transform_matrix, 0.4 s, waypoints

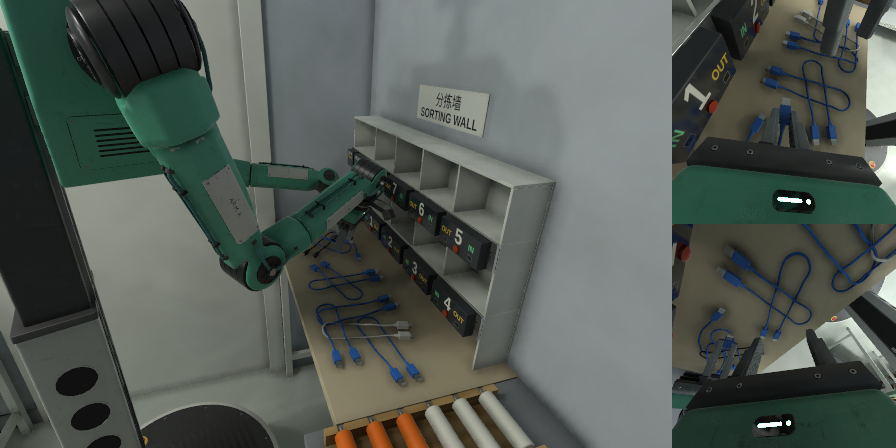R 526 -44 140, -16 25 -95, -85 -53 1, 64. L 610 58 86, -11 -73 -68, -99 15 0, 15. Base. Camera 0 -775 605, 51 75 -42, 83 -56 1
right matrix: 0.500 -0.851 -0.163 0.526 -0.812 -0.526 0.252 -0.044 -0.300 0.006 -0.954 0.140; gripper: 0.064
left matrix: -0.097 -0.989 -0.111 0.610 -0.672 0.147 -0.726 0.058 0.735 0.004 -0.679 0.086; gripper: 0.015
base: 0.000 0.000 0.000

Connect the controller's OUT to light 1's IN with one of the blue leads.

right matrix: 0.290 -0.942 -0.168 0.531 -0.813 -0.335 0.475 -0.044 -0.504 -0.001 -0.864 0.134
left matrix: -0.020 -0.999 -0.031 0.604 -0.566 0.037 -0.823 0.050 0.824 0.001 -0.567 0.106; gripper: 0.000
